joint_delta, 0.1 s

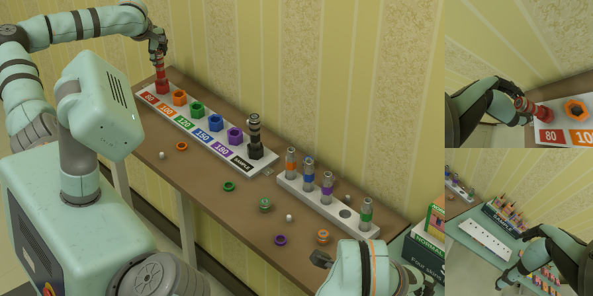R joints 129 134 -83 118 139 -106 47, 317 -470 329, 0 0 -100, 100 0 0, 81, tips 13 -10 103, 18 89 104, 3 90 105. L joints 40 100 -36 96 89 -72 79, 499 552 124, -1 -1 -100, -79 -62 1, 32, tips 13 -17 105, 20 -62 105, 5 -62 105. Torso joints 224. Base. Camera -212 -875 1237, 39 63 -67, 82 -57 -5

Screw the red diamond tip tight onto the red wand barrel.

L586432465490498242824501t500500500i500501500m500500500 B500500500
